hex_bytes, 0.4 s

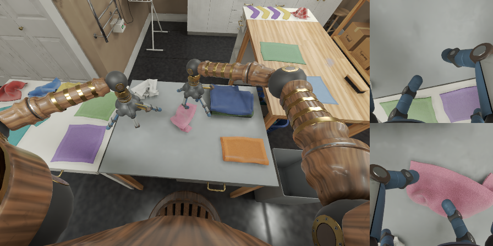R 51 789 641, 1 100 0, -74 0 -68, 64, tips 0 -41 179, 146 0 157, 0 42 179, -140 0 163. L -272 713 461, 0 100 0, 42 0 -91, 55, tips 0 37 179, 143 0 160, 0 -38 179, -144 0 159. Base. Head 5 58. Camera 1672, 0 85 53, 100 0 0

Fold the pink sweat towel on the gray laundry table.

81880A9187E67FC5D6AD98008008008008008008008008007DD8007EC800800800800800800B7D800800800800800800800800800800800800800800800800800
